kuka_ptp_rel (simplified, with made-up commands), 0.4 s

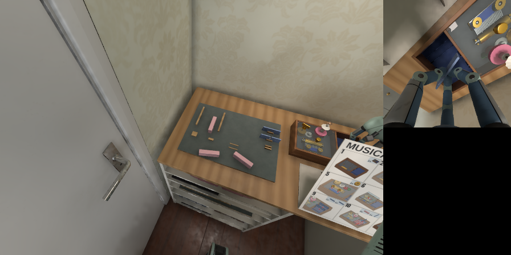R joints 23 52 57 3 66 -44, 585 -249 97, -3 1 -100, 94 35 -3, 1, tips 0 -9 147, 6 6 146, -7 5 145. Torso joints 279. Base. Camera 40 236 698, 54 20 -82, 36 -93 0

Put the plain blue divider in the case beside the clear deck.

PTP_REL {A1 -0.16, A2 0.80, A3 -0.45, A4 -0.01, A5 -0.36, A6 0.15}
GRIP(0.0)
